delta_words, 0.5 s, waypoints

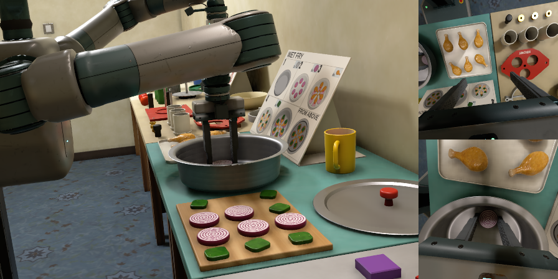R 6 373 1264, 0 100 0, 98 0 20, 55. L 23 173 1605, 0 100 0, -20 0 98, 128. Base. Camera 391, -2 24 97, 100 7 0

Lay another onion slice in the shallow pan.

R up 2 tipaway 0 open 14 L right 0 B500500500
